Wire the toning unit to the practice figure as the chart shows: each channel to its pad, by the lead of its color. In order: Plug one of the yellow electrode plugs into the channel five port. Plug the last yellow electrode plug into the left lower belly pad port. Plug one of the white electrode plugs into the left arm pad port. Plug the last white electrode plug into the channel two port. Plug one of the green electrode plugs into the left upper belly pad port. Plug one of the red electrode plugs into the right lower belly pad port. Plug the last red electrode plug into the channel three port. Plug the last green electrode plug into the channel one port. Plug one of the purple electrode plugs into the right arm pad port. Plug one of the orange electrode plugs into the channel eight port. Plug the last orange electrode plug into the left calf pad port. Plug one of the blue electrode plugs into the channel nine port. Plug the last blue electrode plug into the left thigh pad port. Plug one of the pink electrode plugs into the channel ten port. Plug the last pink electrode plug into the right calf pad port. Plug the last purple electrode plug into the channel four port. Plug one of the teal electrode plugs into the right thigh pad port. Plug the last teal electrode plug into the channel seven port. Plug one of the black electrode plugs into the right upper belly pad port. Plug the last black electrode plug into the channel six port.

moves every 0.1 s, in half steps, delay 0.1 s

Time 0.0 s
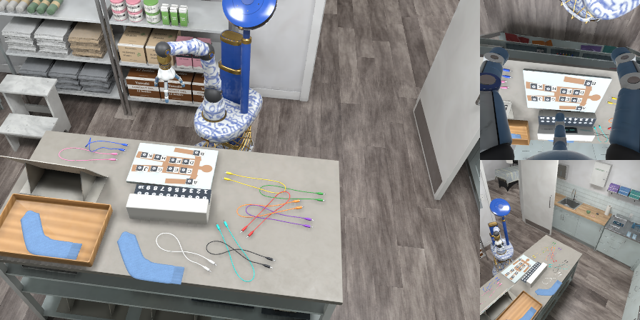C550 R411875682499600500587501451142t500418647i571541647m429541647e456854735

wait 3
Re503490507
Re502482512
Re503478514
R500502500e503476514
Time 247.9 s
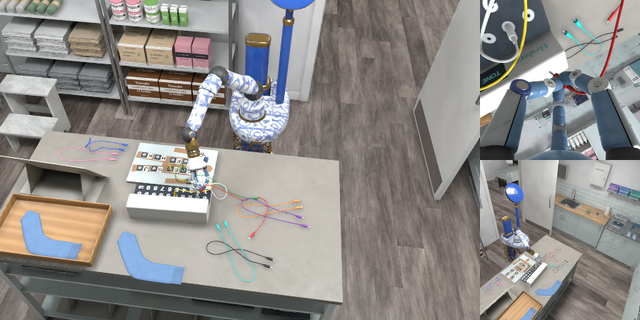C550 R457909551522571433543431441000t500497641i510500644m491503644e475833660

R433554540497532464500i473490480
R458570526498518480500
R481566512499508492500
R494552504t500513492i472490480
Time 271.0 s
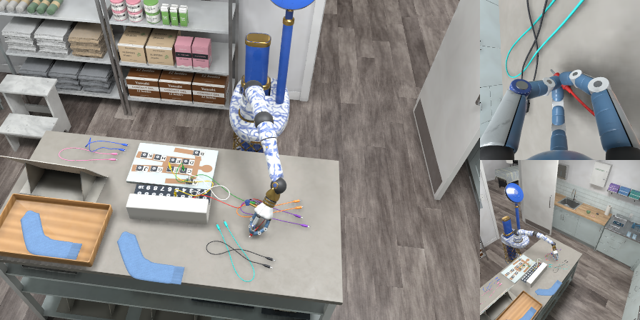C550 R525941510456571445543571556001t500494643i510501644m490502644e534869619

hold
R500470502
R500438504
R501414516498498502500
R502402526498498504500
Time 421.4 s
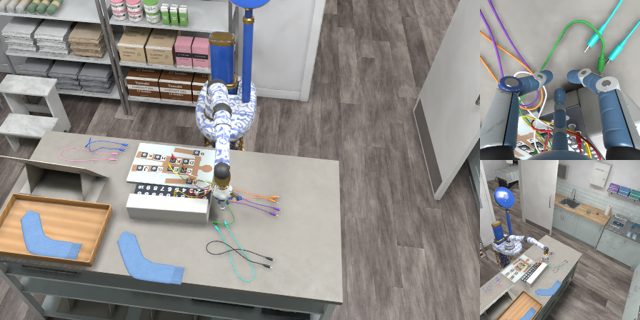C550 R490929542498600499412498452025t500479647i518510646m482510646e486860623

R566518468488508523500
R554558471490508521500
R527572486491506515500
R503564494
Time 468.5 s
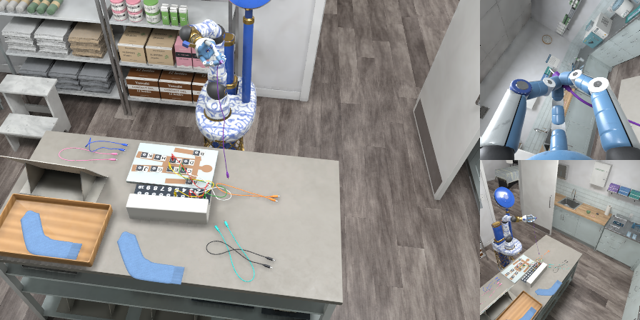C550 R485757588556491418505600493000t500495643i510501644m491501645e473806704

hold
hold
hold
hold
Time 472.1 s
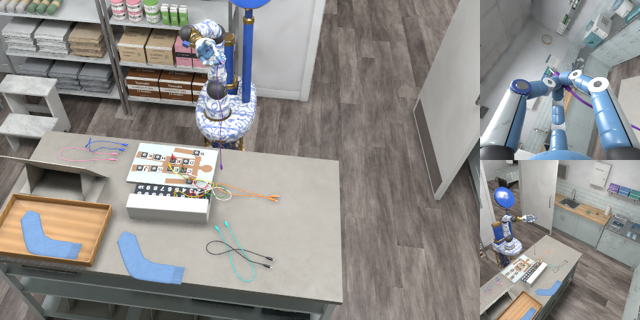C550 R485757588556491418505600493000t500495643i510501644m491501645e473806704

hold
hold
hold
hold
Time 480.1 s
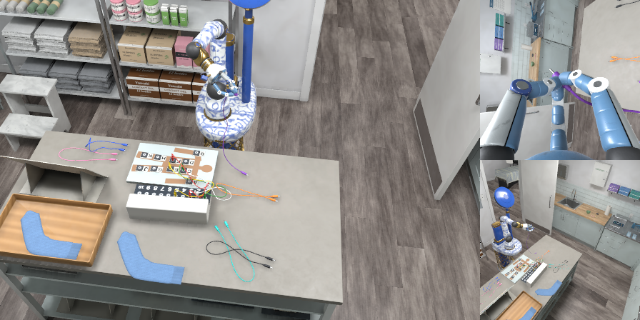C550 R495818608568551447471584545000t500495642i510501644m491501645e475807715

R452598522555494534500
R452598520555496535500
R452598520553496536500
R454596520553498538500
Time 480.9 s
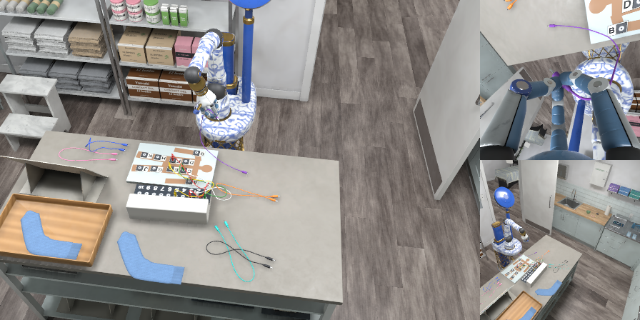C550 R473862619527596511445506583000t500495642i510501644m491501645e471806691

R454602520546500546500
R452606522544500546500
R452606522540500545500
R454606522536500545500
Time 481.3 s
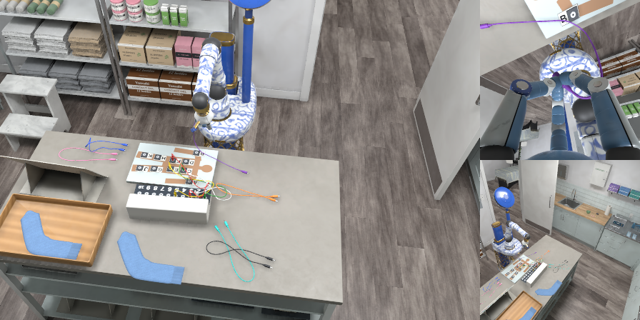C550 R461885624496591542451461578000t500495642i510501644m491501645e470810676

R454608522534498543500
R456610522529496540500
R463612519523496532500
R471612516516498525500
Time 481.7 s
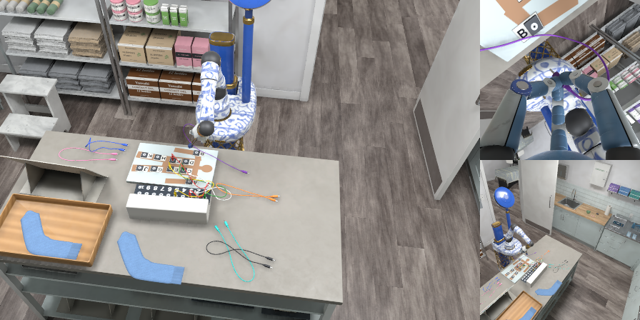C550 R451909629472574561465433565000t500495642i510501644m491501645e470818658

R481598510507498515500e497542438
R490582505
R496562504
R500542502
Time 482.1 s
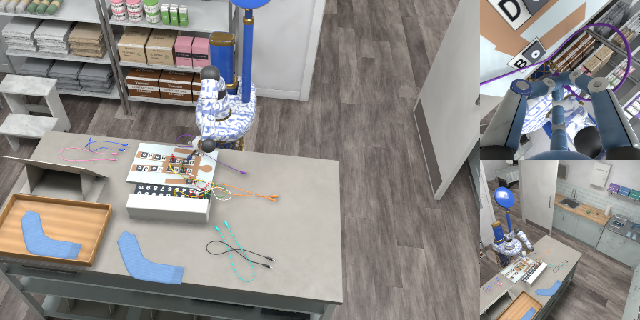C550 R448927631466569564470428562000t500495642i510501644m491501645e470826647

R500522500
hold
R500500500500500500500
hold
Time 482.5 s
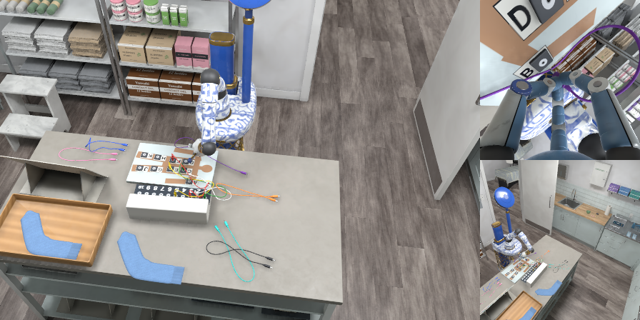C550 R448930631466569564470428562000t500495642i510501644m491501645e470827645

hold
hold
R500502498
R501506494500502502500
R501508492
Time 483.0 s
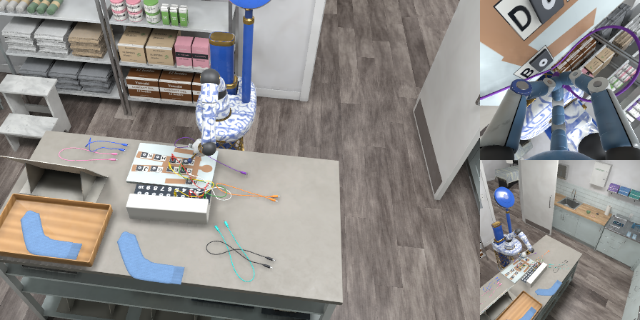C550 R448931630466569564470428562000t500495642i510501644m491501645e470828644

R501508494500502502500
R500506498
R500506500
R500504500
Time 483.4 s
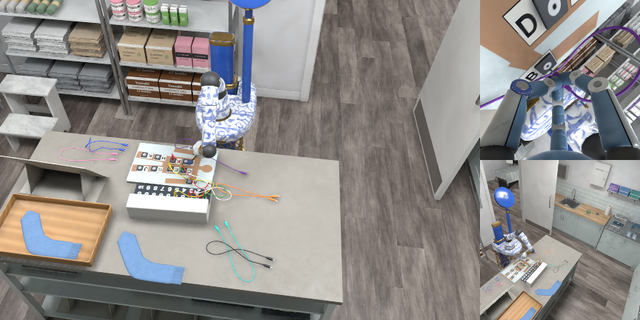C550 R448932629466569564472427563000t500495642i510501644m491501645e470829643

R500504500
hold
hold
R500500500
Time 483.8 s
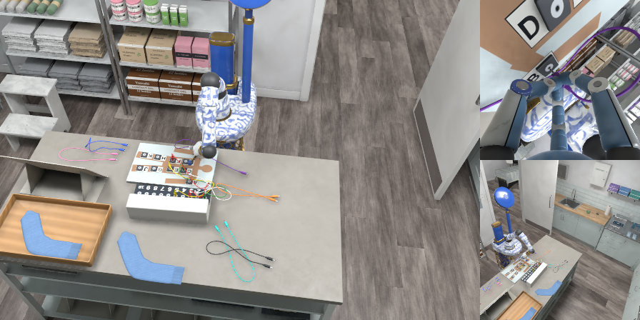C550 R448933629466569564472427563000t500495642i510501644m491501645e470829642

R500502500
hold
R498502500
hold
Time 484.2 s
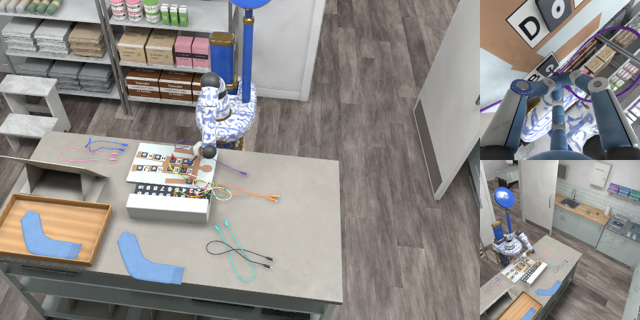C550 R448934629466569564472427563000t500495642i510501644m491501645e470830642

R500502500
hold
hold
R500502500
hold
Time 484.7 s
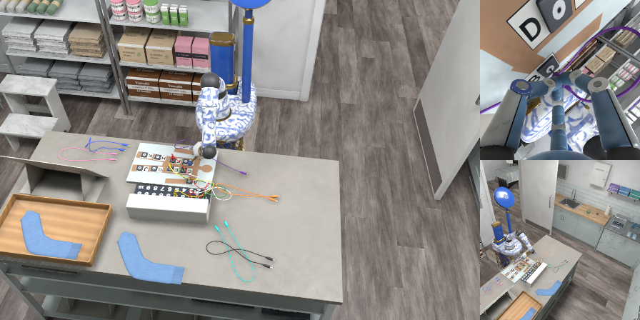C550 R448934629466569564471427563000t500495642i510501644m491501645e470830642

R500502500
hold
R500502500
R500502500
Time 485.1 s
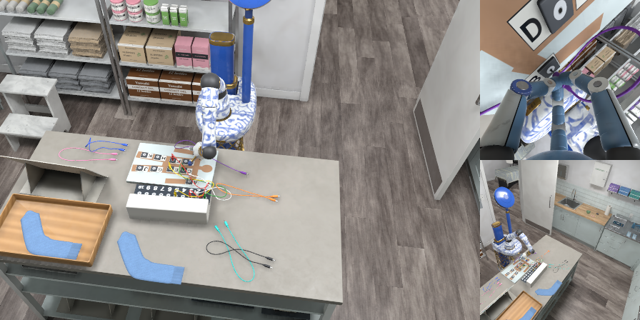C550 R448934629466569564472427563000t500495642i510501644m491501645e470830642

R500502500e512502499
R500502500e516502499
R500502500t500515490
R500500500
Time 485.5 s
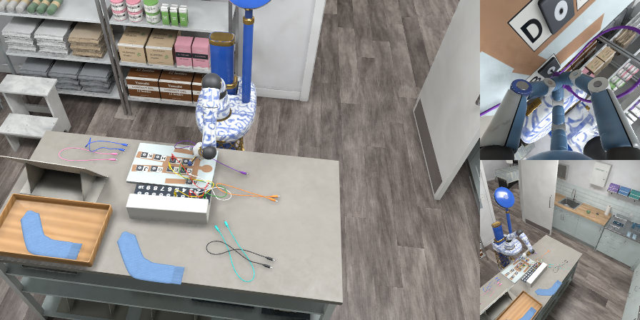C550 R448935629466569564472427563000t500496642i510501644m491502645e472830641

hold
hold
hold
hold
hold
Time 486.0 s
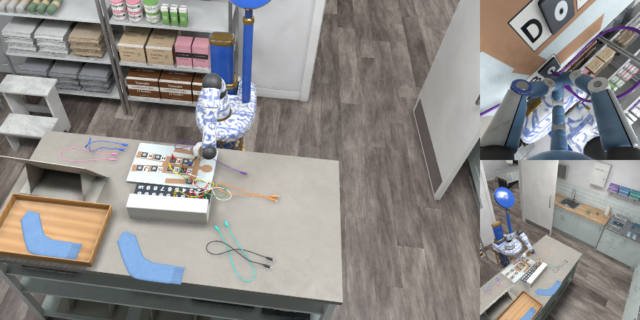C550 R448935629466569564471427563000t500496642i510501644m491502645e472830641

R500502500t500519486i468487473m532486472
R500508500i467486472m533485471
R500512500t500520485i467486471
R500514500m533484470
R500512500
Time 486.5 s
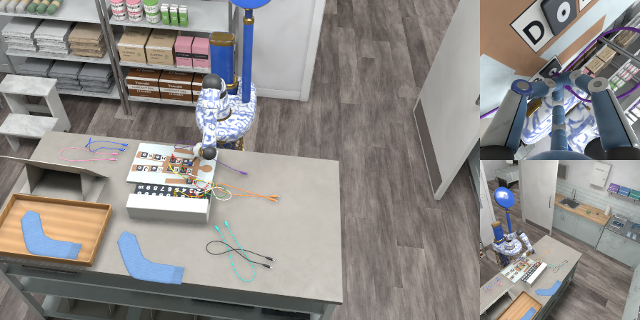C550 R448936629466568564472427562000t500497642i510502644m491502645e472831640

R500514500t500518486
R500514498
R500514498
R502516498t500516488
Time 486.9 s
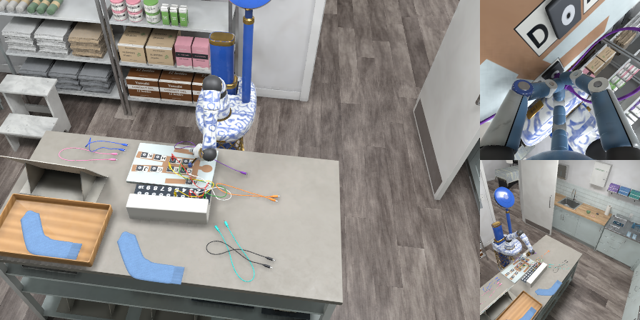C550 R448938629466568565472427562000t500499640i511502645m491504645e472833639

R502516498
R500512498
hold
hold
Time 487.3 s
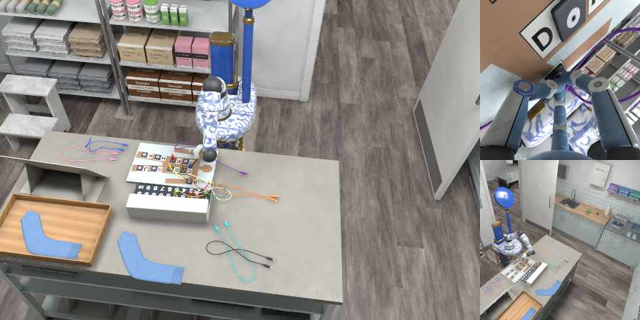C550 R448939629466568565472427562000t500500640i511502645m491505645e472833639

R500500498500500500500
hold
hold
hold
R500500500500500500500
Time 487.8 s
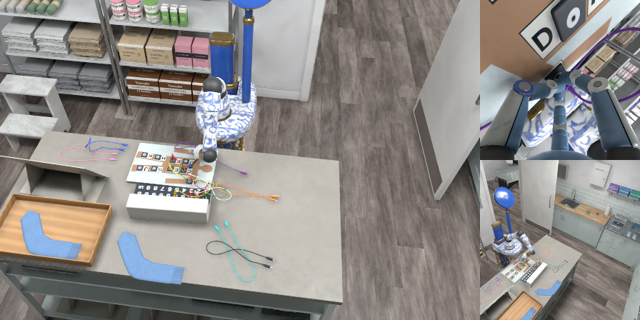C550 R448939629465567565473426562000t500500640i511501644m491504645e473833639

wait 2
Rt500514488m532483470
Ri468486471
Rt500511491i471488476m528485475
Rt500501499i483494490m516493489
R500502498t500487505i500504500m499503500
R500504498498500498500t500486506i504506503m495505503e506500499
R500500498t500485505i507508503m493506503e508498503
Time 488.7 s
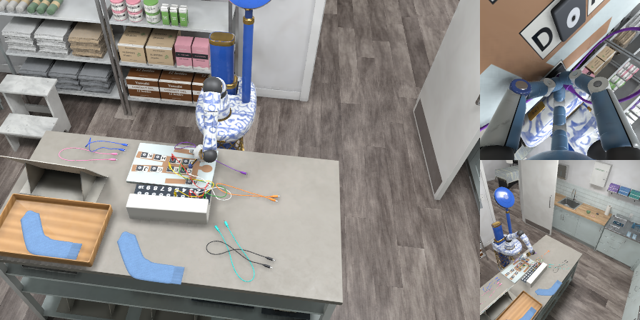C550 R448939629466568565472427562005t500491643i511503645m490506645e473833639

R500492498t500491503i504506502
R501486494t500488504i504505501m495503501
R505480490i501502500m499501500
R510472481t500491502i502502499m498501499
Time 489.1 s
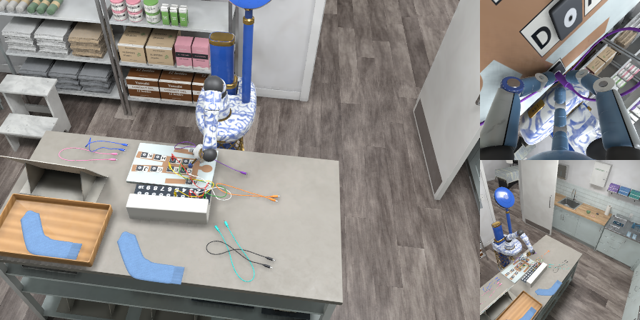C550 R449936627466569564472427563023t500480647i517510647m483510648e474832640

R516460473t500498500
R518442474494498499500t500502500i501500500m499500500
R517422485482496498500
R525406488469492487500
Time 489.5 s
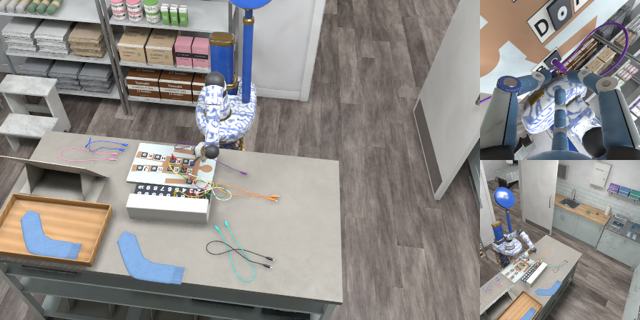C550 R453923622466573559470432567025t500479647i518510647m482510647e475825647

R541400483459488469500
R560414473456482458500
R579438463458472451500
R594468454462466449500
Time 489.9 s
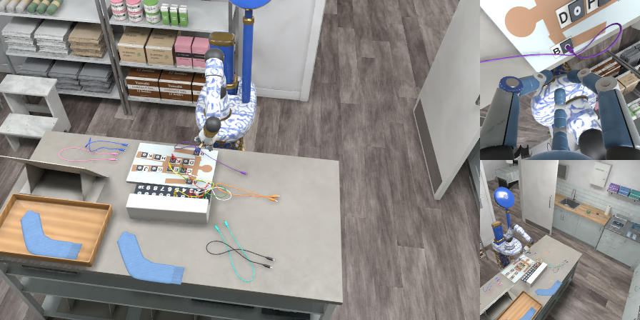C550 R466906616484595527444469577025t500480647i518510647m482510647e473812671

R602492449465462447500
R604508445468460449500
R604516445468462451500
R606520445466464453500
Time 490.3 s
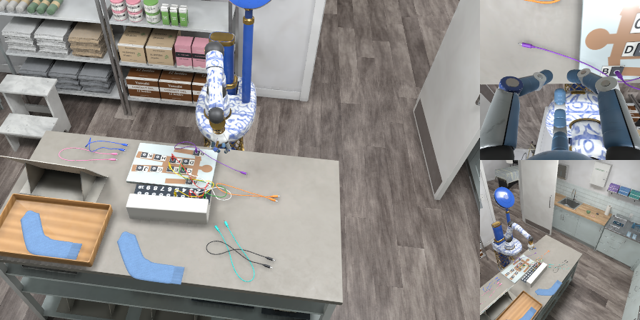C550 R490906603517599503419512558024t500480647i518510647m482510647e473810674

R604520445464466455500
R604522447465470461500
R604528445467474465500
R604536447471478466500
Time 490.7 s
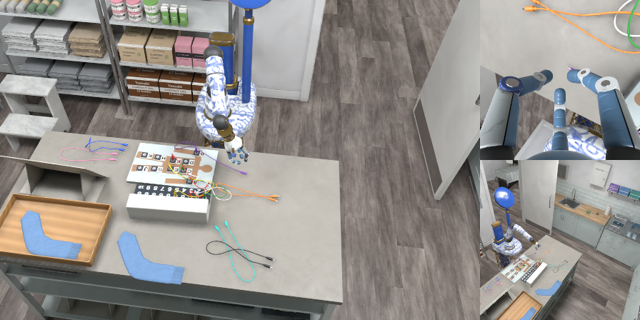C550 R515911591545588487417547530024t500480647i518510647m482510647e472813666

R598548448477484468500e477542420
R588560452485490469500
R577570457492496471500
R559570467496500478500
